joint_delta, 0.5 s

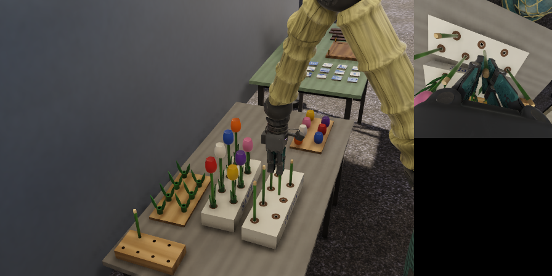R joints 152 7 -48 133 35 -28 -54, 403 -553 206, 0 0 -100, 41 91 0, 8. Torso joints 617. Base. Camera 619 574 1043, 1 -85 -53, -100 3 -5

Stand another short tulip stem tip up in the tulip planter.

R493522514503507531493492 B500500500
